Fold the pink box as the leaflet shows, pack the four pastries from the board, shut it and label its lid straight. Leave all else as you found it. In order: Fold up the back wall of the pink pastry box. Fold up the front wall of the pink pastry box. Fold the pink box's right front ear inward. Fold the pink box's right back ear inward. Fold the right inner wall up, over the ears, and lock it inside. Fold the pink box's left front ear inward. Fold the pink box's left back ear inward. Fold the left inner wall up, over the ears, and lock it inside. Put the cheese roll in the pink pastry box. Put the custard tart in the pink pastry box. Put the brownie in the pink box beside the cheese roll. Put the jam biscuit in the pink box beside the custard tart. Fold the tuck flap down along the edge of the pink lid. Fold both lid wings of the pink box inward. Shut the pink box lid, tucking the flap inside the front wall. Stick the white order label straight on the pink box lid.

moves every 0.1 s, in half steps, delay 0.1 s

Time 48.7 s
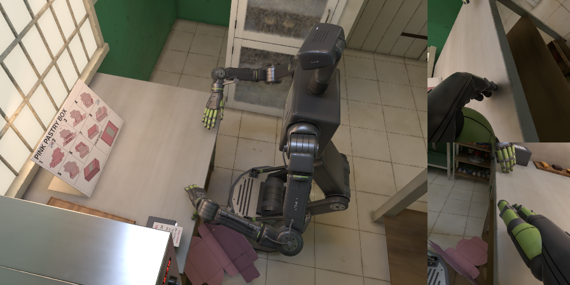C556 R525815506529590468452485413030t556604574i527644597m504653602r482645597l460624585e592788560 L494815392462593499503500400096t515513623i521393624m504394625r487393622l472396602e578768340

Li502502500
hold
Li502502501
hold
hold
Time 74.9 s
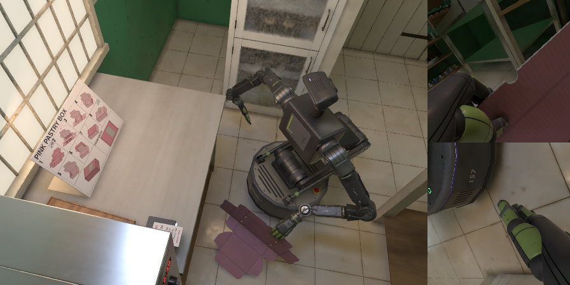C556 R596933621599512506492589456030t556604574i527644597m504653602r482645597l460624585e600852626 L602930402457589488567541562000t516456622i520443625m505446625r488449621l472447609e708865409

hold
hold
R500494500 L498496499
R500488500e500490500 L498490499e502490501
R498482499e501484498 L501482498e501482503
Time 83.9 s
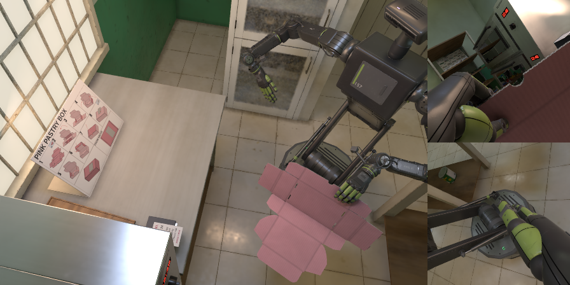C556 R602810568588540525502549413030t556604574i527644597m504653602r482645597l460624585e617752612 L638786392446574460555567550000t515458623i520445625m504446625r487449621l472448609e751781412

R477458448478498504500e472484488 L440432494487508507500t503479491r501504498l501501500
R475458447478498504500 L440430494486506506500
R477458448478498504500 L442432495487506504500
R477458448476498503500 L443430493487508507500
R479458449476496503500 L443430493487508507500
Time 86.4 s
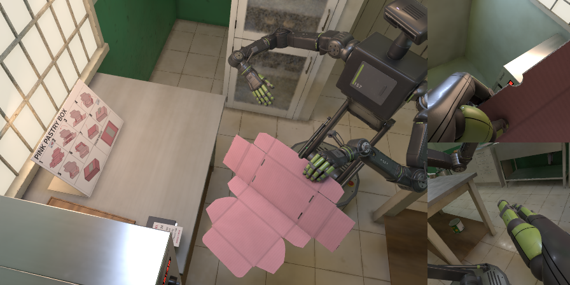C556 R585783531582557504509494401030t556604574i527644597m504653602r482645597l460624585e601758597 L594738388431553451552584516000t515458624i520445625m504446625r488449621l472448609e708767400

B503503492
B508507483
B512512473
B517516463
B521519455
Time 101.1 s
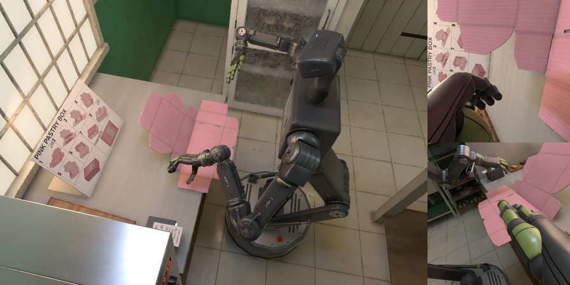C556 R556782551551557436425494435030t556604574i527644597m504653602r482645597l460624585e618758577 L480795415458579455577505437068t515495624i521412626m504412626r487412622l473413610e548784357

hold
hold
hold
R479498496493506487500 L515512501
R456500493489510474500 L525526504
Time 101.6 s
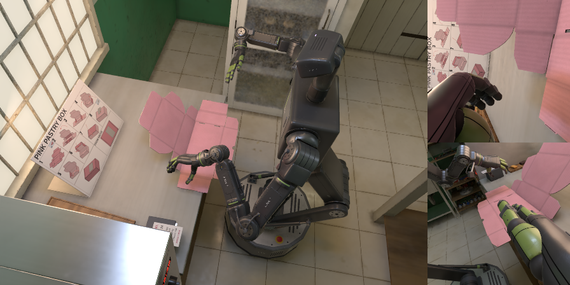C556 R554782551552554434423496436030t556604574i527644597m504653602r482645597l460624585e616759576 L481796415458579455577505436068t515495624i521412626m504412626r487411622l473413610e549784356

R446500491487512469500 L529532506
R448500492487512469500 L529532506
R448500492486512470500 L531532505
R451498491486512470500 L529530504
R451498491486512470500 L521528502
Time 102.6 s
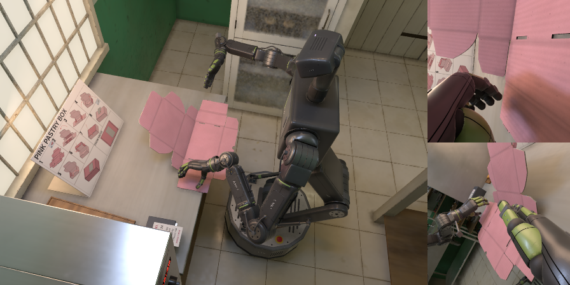C556 R524781547552500415418529450030t556604574i527644597m504653602r482645597l460624585e586768568 L490811418458579455577505437068t515495624i521412626m504412626r487411622l473413610e559789355

R454500490486512470500 L504514497
R453500492486512470500 L502512496
R454498490486512470500 L501512498
R454498490486512470500 L501514498
R454500490486512470500
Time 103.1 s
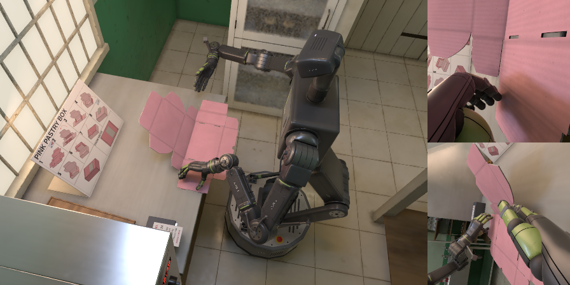C556 R511781545538474411424545454030t556604574i527644597m504653602r482645597l460624585e575769562 L490814418457579456577506437068t513495624i520413626m504412626r487411622l473413610e560789355

R452500489487512469500
R450500488487512469500 Lt503499501i502498500
R450502488486512470500 Lt504499501i503498500
R454520484487510473500
R456534476489508477500 Lt505499500
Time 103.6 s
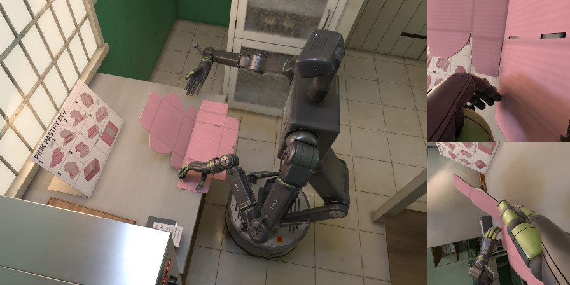C556 R497782542518454413434560454030t556604574i527644597m504653602r482645597l460624585e565768556 L490814418457579455577506437068t513495625i520413625m504412626r487411622l473413610e560789356

R464536457494506486500 Li503498500
R472528441 Lt503498500i502500500m500501500
R478516437 Lt502492500i501503500m500502499
R477504435 Lt502493500
R477500435e512522490 Lt502495500i501502500
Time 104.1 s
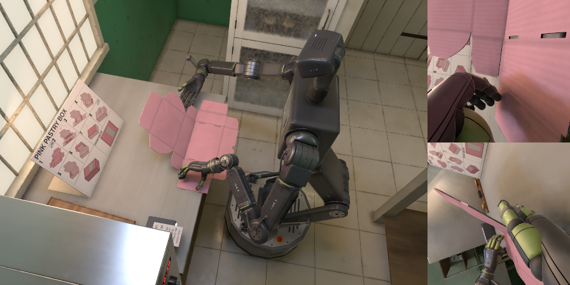C556 R488789527513450414437562454030t556604574i527644597m504653602r482645597l460624585e563773549 L490814418457579456577506437065t512493624i519413625m504414625r487411622l473413610e560789356

R477498439e507514490 Li502501500m500499500
R488498462 Lt503499501
R496498487 Li502500501
Lt503500501
hold
R501498498502498501500 Lt503501500
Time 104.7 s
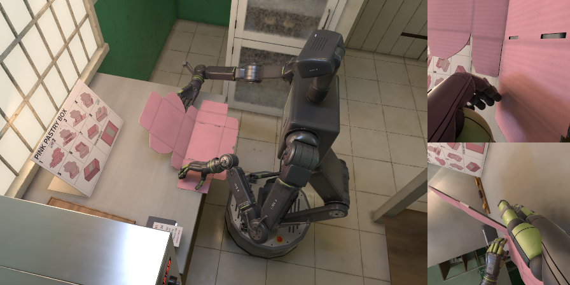C556 R485789519513450414437562454030t556604574i527644597m504653602r482645597l460624585e563775547 L490814418457579456577506437064t512492625i519413626m504413625r487411622l473412610e560789356

R511494492504490511500
R522490484504482522500 Li502499500m500499501
R525488481506478528500l499500500
R525486481507478530500l500499501
R527488482507478530500l500501499
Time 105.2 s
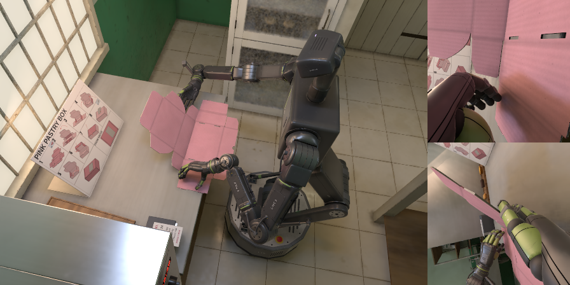C556 R490787516532458415433553448030t556604574i527644597m504653602r482645597l460624585e559772546 L490814418457579456577507436065t512493624i519413626m504412626r487411622l473412610e560789355

R528490485507478530500
R528490485507480530500t499500500l500500499
R529492488508482533500l500499501
R531496491508486533500t499501500
R531500496508488533500t501500500
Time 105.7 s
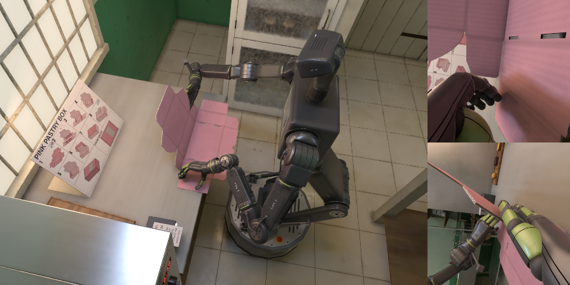C556 R499786513558477421430537438030t555604574i527644597m504653602r482645597l460623585e559772546 L490814418457579456577507436065t512493624i519413625m504412626r487411622l473412610e560789355

R532504498507488535500t500500501
R533506497507488535500
R533508497507490535500
R531508496507490535500t501500500
R531510496510492534500
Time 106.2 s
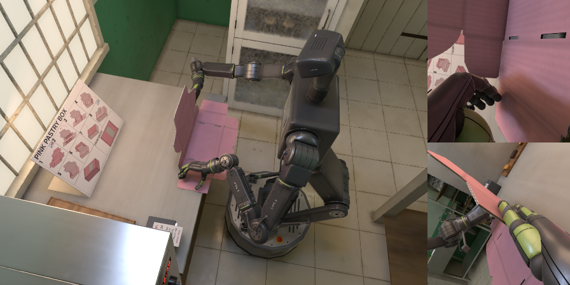C556 R508789513569504427428517433030t555604575i527644597m504653602r482645597l460623585e565774550 L490814418457579456577507436065t512493624i519413625m504412626r487411622l473412610e560789355

R531512496510492534500t499500500e533506523
R531514496511492535500t497501500
R530514495514494534500t496501500
R528516494514496534500t499500500
R528518494514494534500t502499500
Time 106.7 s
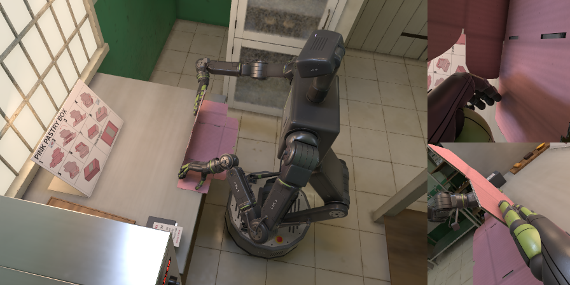C556 R516794512567534434430501429029t553605574i527644597m504653602r482645597l460623585e575777556 L490814418457579456577507436065t512493624i519413625m504412626r487411622l473412610e560789355

R528518494515494532500t502499500
R525520495515494532500t503499500
R524522497515494532500
R521524497515494532500
R519526498518492531500
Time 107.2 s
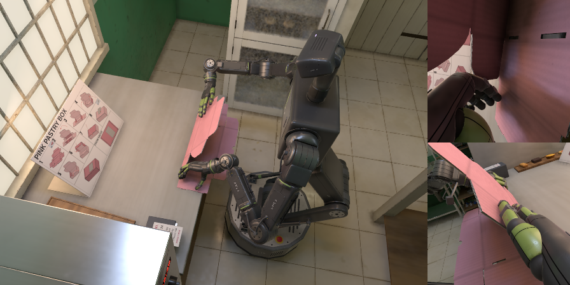C556 R523801512555562444435490425030t556604574i527644596m504654602r482645597l460623585e586778560 L490814418457579456577507436065t512492624i519413625m504412626r487411622l473412610e560789355

R514528498518492531500t499500500
R511532501518490531500
R507534504519490530500m500499501
R503534504520490528500i500498502
R501534503519490525500m499498503
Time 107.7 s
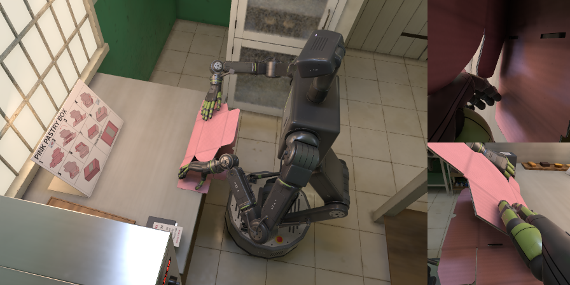C556 R525810513536584460445484418032t555604574i528646594m505656599r483645597l460623585e592779562 L490814418457579456577507436065t512492624i520413625m504412626r487411622l473412610e560789355

R501524503514492516500i498496504m499497504
Rm498496505
Rm498495506r500498503
R504510497i497493508m498494507
Ri497493509m498494508
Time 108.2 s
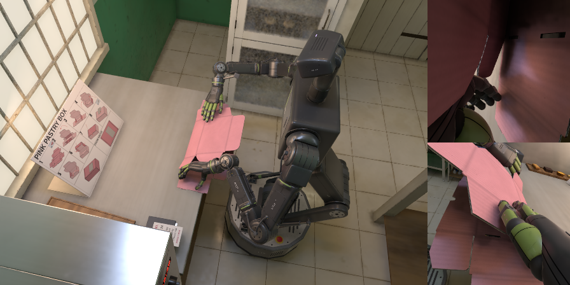C556 R524813514526590466451482415033t555604574i528647592m505657597r482646596l460623585e594779562 L490814418457579456577507436065t512492624i520413625m504412626r487411622l473412610e560789355

Ri497492509m498493508r500499501
Rm498492509
Ri497494507m498493508
Ri497494507m499491510r500498502
Ri496494507
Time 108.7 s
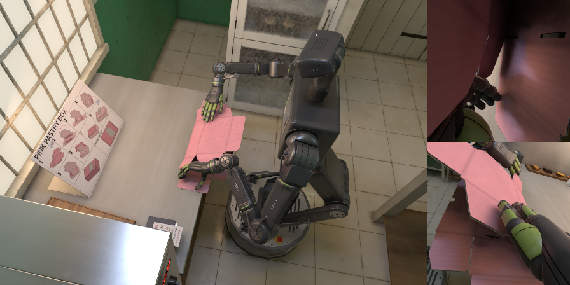C556 R524813514525590465451481415031t555604574i527645595m504656599r482645597l460623585e594779562 L490814418457579456577507436065t512492624i520412625m504412626r487411622l473412610e560789355

Rm499490511r501497503
Ri496493508
Rm499489511
Ri497493509m499489512
Ri497493508
Rm499489512
Ri497493507
Ri497496504m499490510r502499502
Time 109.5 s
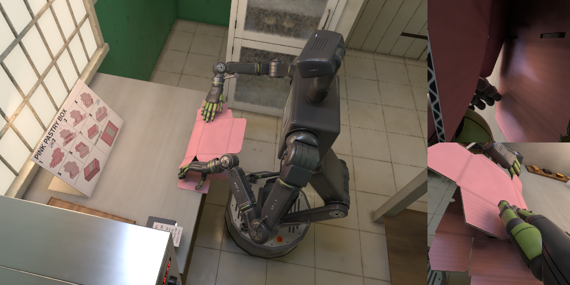C556 R524813514525590465451481415029t555604574i527641600m504654602r482644598l460623585e594779562 L490814418457579456577507436065t512492624i520412625m504412626r487411622l473412610e560789355

hold
Ri497498501r502499501
Ri497498501r501499500
Ri497498500
Ri497499499r501499501
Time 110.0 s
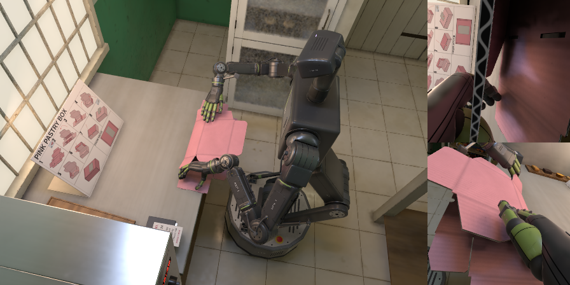C556 R524813514525590465451481415028t555604574i526640601m505654602r482644597l460623585e594779562 L490814418457579456577507436064t512492624i520412625m504412626r487411622l473412610e560789355

Rm498490510r501498503
hold
Ri499496502m498489511r501498502
Ri500497502
Ri500498501m498488511
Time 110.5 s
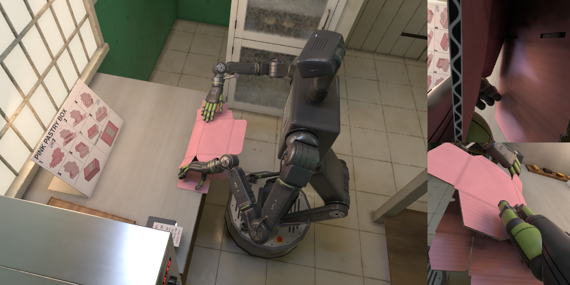C556 R524813514525590465451481415029t555604574i525640598m505654601r483645597l460623585e594779562 L490814418457579456577507436065t512492624i520412625m504412626r487411622l473412610e560789355

Ri500500501r501498503
Ri501500501m497488512
Ri501499503
hold
Rm497487513
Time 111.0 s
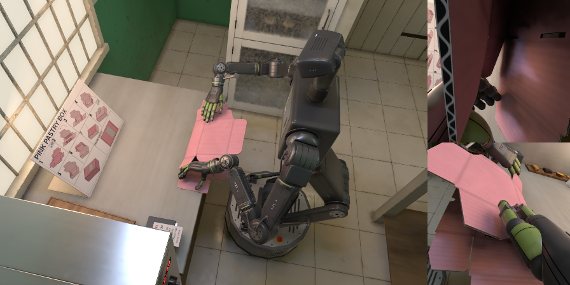C556 R524813514525590465451481415030t555604574i526642598m505654601r483645597l460623585e594779562 L490814418457579456577507436065t512492624i520413625m504412626r487411622l473412610e560789355

Rr500498502
Ri501499502m497487513
Rm497486513
Ri501499501
Ri501499500m497486514
hold
R504510500505500489500i501500500
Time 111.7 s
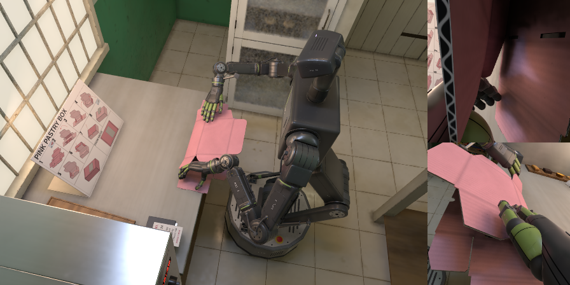C556 R524813514525590465451481415030t555604574i526642598m505654601r483645597l460623585e594779562 L490814418457579456577507436065t512492624i520412625m504412626r487411622l473412610e560789355

R506496501499504479500i501499502m496485514
R505482503491506469500
R501474507488508462500i500501500
R497472510486508461500r500501499
R491468513485508463500i499501498m500490508
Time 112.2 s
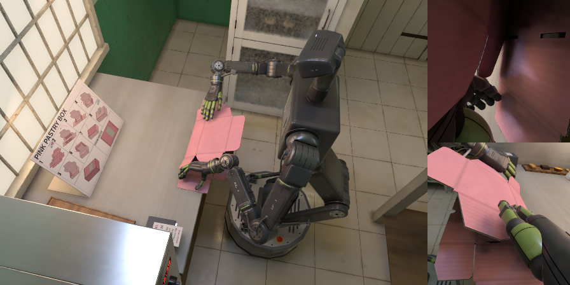C556 R525808515540580456443484420026t555604574i527643598m502646609r483643599l460623585e590778561 L490814418457579456577507436065t512492624i520413625m504412626r487411622l473412610e560789355

R486466518485510463500m500497503
R482468527487510464500m501501500
R478468538488512467500m502506495
R472470560489514472500m502508493
R470474572494516477500m502508492
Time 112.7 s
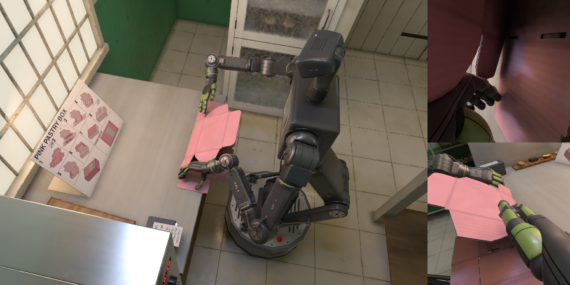C556 R521799522557557441431494428025t555604574i527643597m503645611r483644598l460623585e581774561 L490814418457579456577507436065t512492624i520413625m504412626r487411622l473412610e560789355

R481484546497510485500m501507493
R493494514
Rm500502497
R502498496502500501500
hold
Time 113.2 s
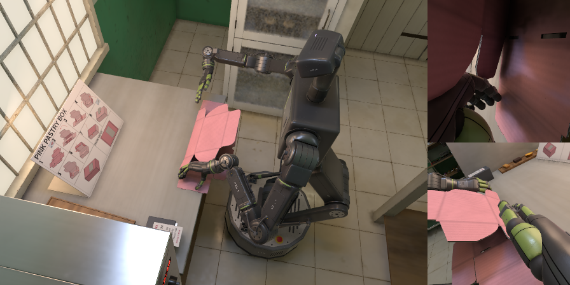C556 R517796531558550436427498432029t555604574i527643597m504653602r483644598l460623585e578772562 L490814418457579456577507436065t512493624i520413625m504412626r487411622l473412610e560789355

hold
hold
hold
R496500498
hold
hold
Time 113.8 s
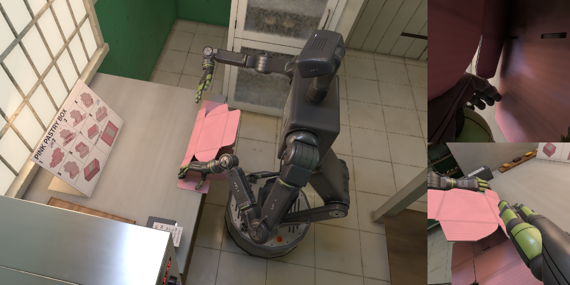C556 R517796531558550436427498432030t555604574i527643597m504653602r483644598l460623585e578772561 L490814418457579456577507436065t512493624i520413625m504412626r487411622l473412610e560789355

hold
R518502540504508509500
R532506574508514520500
R526504556506510514500
R510500516
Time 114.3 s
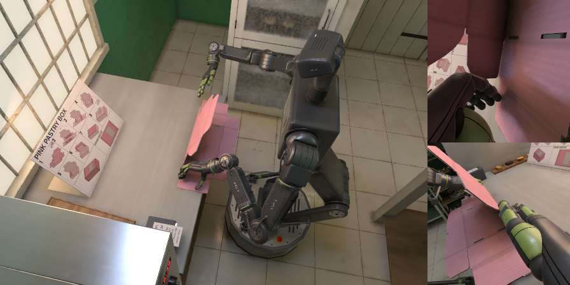C556 R521797541549557434423494437030t555604574i527643597m504653602r483644598l460623585e585770566 L490814418457579456577507436065t512492624i520413625m504412626r487411622l473412610e560789355

hold
hold
hold
R498498499
R489494499495502488500
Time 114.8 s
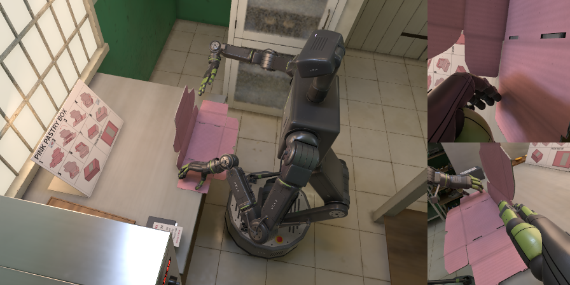C556 R521797541549557435423494437030t555604574i527643597m504653602r483644598l460623585e585770566 L490814418457579456577507436065t512492624i520413625m504412626r487411622l473412610e560789355

R480490499488502476500
R476488499486502470500
R476488499486502470500
R479488498486504470500
R479488498488504471500
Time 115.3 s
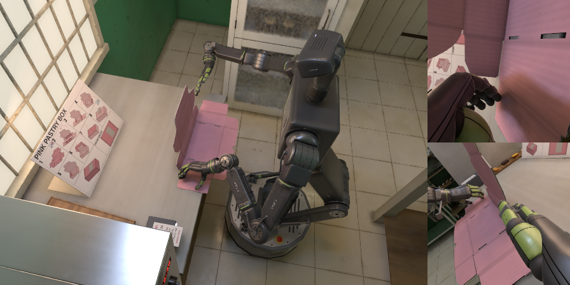C556 R516794542559534427421507439030t555604574i527643597m504653602r483644598l460623585e572768561 L490814418457579456577507436065t512493624i520413625m504412626r487411622l473412610e560789355

R479488496489502474500
R480488495488500476500e448464483
R483492489488500478500e453458487
R484492487491502482500e460464486
R488494487496502487500e468476488
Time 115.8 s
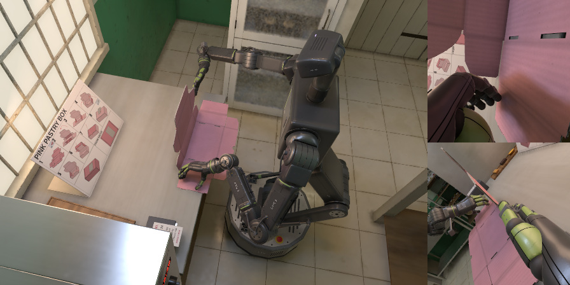C556 R511791540564512424423517439030t555604574i527643597m504653602r483644598l460623585e559759556 L490814418457579456577507436065t512493624i520413625m504412626r487411622l473412610e560789355

R494496490497500492500e477482488
R496496494
hold
hold
hold
R501500498
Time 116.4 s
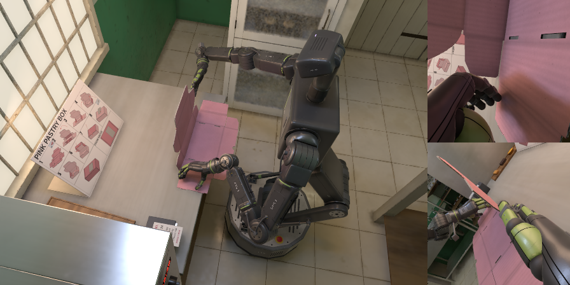C556 R510790539564508424424519438030t555604574i527643597m504653602r483644598l460623585e555756554 L490814418457579456577507436065t512493624i520413625m504412626r487411622l473412610e560789355

R499500488499500497500
R492496462497500492500
R486494444496500487500e526518515
R485492436494498486500e514526498
R484494434495498488500e510526494
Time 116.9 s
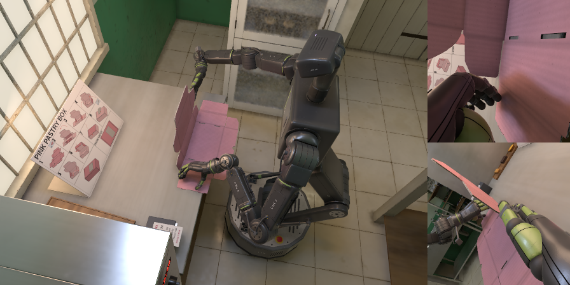C556 R507789529565500424426523437030t555604574i527643597m504653602r483644598l460623585e559760556 L490814418457579456577507436065t512493624i520413625m504412626r487411622l473412610e561789355

R487496433495498493500e509520496
R498498438496496503500e513514502
R515504454503494517500
R526510471508492529500
R531512480508492533500t503499500
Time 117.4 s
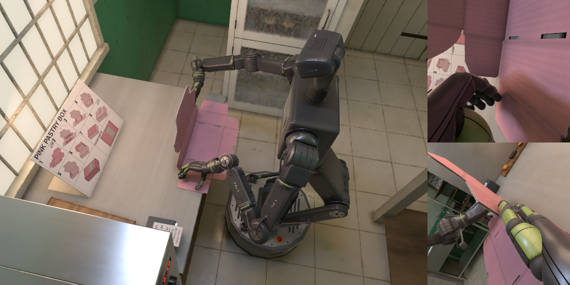C556 R509790515569506428428517433030t555604574i527643597m504653602r483645598l460623585e564764558 L490814418457579456577507436065t512493624i520413625m504412626r487411622l473412610e560789355

R531510484510492534500t500501500
R530512489511492535500
R530512490512494533500
R531514491512494533500
R529516492515494532500
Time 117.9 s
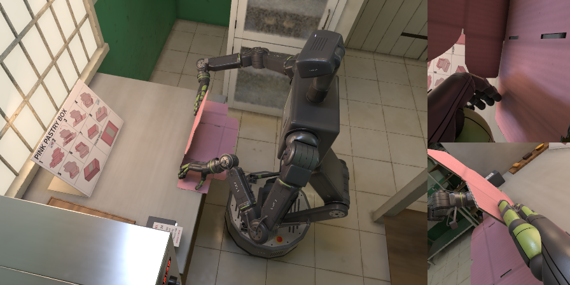C556 R517795512566536435430501429029t555604574i526643596m504653601r482645597l460623585e574763565 L490814418457579456577507436065t512493624i520413625m504412626r487411622l473412610e560789355

R525518495515494532500
R525518495515494532500
R524520497515494532500e532488521
R521522497516494531500m500499502e529488519
R519526498516492531500e526490515
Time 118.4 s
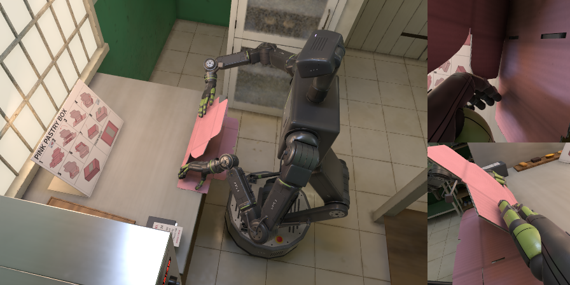C556 R523802512554564445435490425029t555604574i526644596m504654601r483645597l460623585e583761571 L490814418457579456577507436065t512493624i520413625m504412626r487411622l473412610e560789355

R516528499516492531500
R511530501517492529500m500499501
R506530501519490530500r499499501
R504530502519490530500m499499501
R503532504518490527500i500499502m498498503
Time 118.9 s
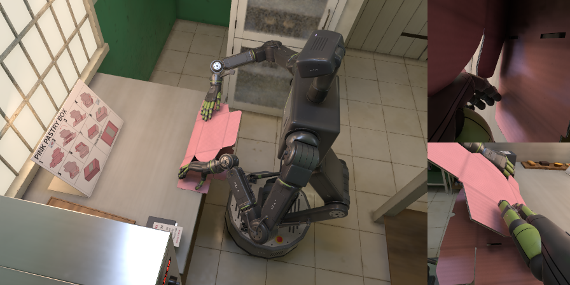C556 R525811513535585460445484418030t555604574i527644596m506655600r482645597l460623585e589760573 L490814418457579456577507436065t512492624i520413625m504412626r487411622l473412610e560789355

R500532504520488528500i500499502m498497504
R500534504520488526500m497495506
R501538503521488524500m497494507r500497503 L502512496499500497500
R503538504521488520500i498496505m497492509
Ri498494507
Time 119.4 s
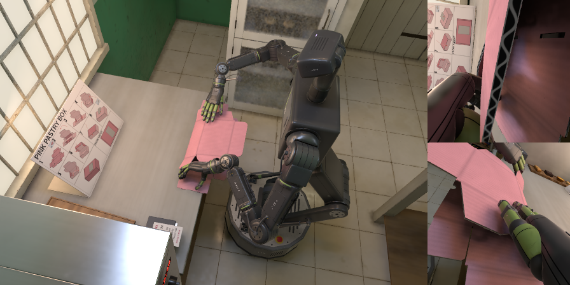C556 R522816516511596474458480412034t555604574i527647592m505660593r481648593l460623585e593760575 L490814418456578456577507436065t512492624i519412625m504412626r487411622l473412610e561789355

Rm497489513r501496505
R508522497i499493508m498488515r502494507
Rm498487516r502494508
Ri499493508m498486516r503493508
Ri499493508m498486516r503494507e491514491
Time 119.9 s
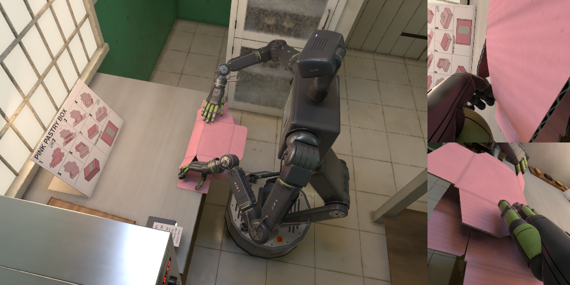C556 R522817515509596473458479411033t555604574i527646594m504659594r481647594l460623585e594760575 L490814418456578456577507436064t512492624i519412625m504412626r487411622l473412610e561789355

Ri499492509m498485516r503493508e497530485
Rm498484517e499540479
Rm498483518r504494508e499542475
Rm498483518r504493508e500544473
Ri500494506m498482518r504492509e497546470
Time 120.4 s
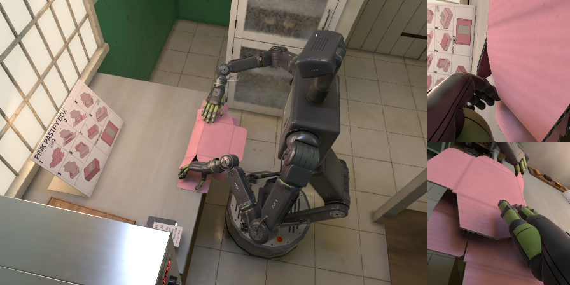C556 R522816515508596473458479412031t555604574i527643597m505657597r481646596l460623585e596769570 L490814418457578456577507436064t512492624i519412625m504412626r487411622l473412610e561789355

Rm497483517e498546465
Rm497483517r505493508e497546462
Rm497483517r505493508e496546460
Ri499496504m497482518e492542462
Ri499497504r505492508
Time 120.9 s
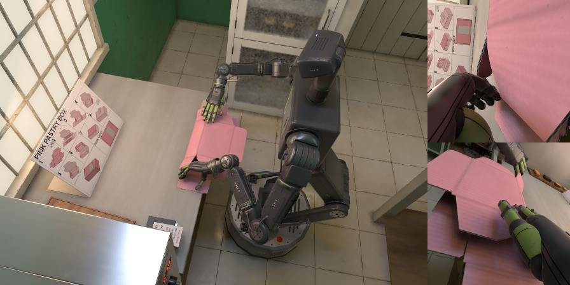C556 R522816515508596473458478412030t555604574i527642599m505657597r481646596l460623585e598781560 L490814418457578456577507436064t512491624i519412625m504412626r487411622l473412610e561789355

Ri499497503m497481518
Rm497480519r506492508
Rr506491509
R511526501i499498502m497480520
Rm497479520
Rm497478521
Ri500499501m497477521r507491509
Rm497476522
Ri500500501m497475522
Ri499500500m497475523
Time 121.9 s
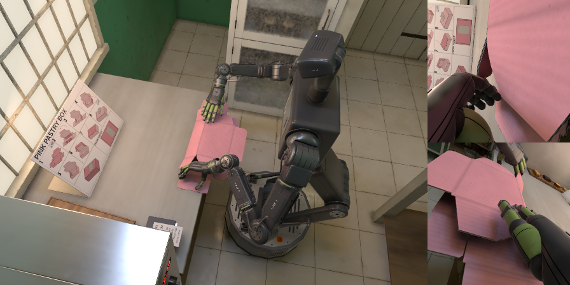C556 R522816515508596473458478412030t555604574i527642599m505656598r482645597l460623585e598782560 L490814418457578456577507436064t512491624i519412625m504412626r487411622l473412610e561789355

Ri499500500m496474523r507491509
Rm496473523r507491510
Rm496473523
Ri500502498
Ri500502497m496473523r507492508
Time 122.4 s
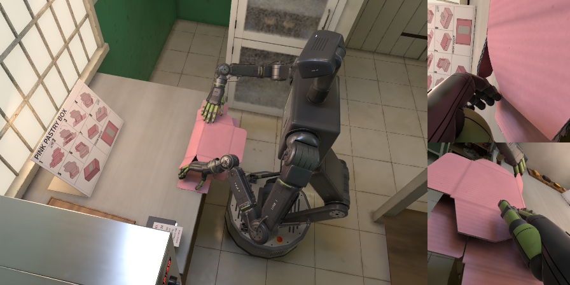C556 R522816515507596473458478412029t555604574i526641601m505655600r482645598l460623585e598782560 L490814418457578456577507436064t512491624i519412625m504412626r487411622l473412610e561789355

Ri500502497m496472523
Ri500503496
Ri500502497
Ri500502496m496471523
Ri500500499r508492508
Ri501502497m495470523
Rm495470523
Rr508492507
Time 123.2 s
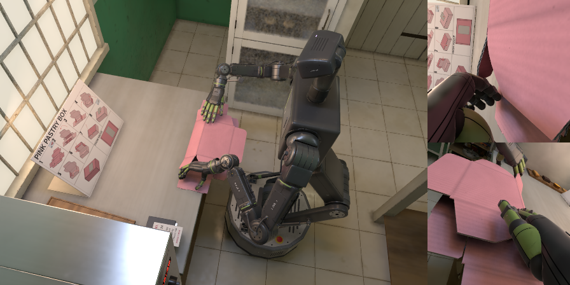C556 R521816515507596472458478412028t555604574i527641601m505654600r482644598l460623585e598782560 L490814418457578456577507436064t512491624i519412625m504412626r487411622l473412610e561790355

Ri500503496m495470523
R513524502514498482500r508493507
R514512503506500470500r508493507
R515502501499504462500
R513494502496506460500r507494506
R510488503494508459500
R507486504492508458500m494477517
